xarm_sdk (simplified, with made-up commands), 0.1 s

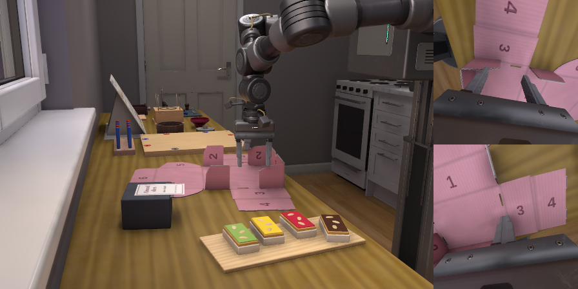R 488 -141 872, 14 -1 -99, -8 -100 0, 0. L 509 89 883, -2 0 -100, 99 -11 -2, 70. Camera 741 1196 1206, -11 -97 -23, -99 11 0
right.set_servo_cartesian([487.7, -140.5, 872.2, -179.9, -8.1, -4.7])
right.set_gripper_position(0)
left.set_servo_cartesian([509.0, 89.1, 882.6, -179.1, 0.1, 83.9])
left.set_gripper_position(544)

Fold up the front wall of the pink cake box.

right.set_servo_cartesian([477.6, -158.1, 890.2, -180.0, -7.9, -4.7])
right.set_gripper_position(2)
left.set_servo_cartesian([509.2, 90.2, 875.7, -179.7, 0.1, 84.3])
